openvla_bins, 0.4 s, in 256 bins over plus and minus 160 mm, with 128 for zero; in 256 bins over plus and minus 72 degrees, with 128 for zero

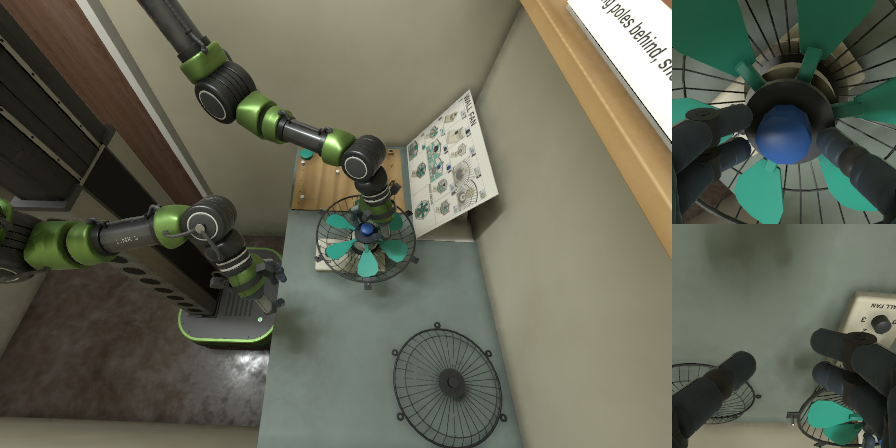R -129 148 671, 34 43 84, -18 -84 51, 34, tips 0 -26 146, 12 25 146, -12 25 147. L 83 11 791, -10 43 90, 68 69 -25, 40, tips 0 29 146, 12 -28 147, -12 -28 146. Base. Camera 877, 0 -51 -86

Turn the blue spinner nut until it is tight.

128 128 128 128 128 128 69 128 128 128 128 128 128 128 128 128 128 128 128 128 127 127 81 128 128 128 128 128 128 128 128 128 128 128 128
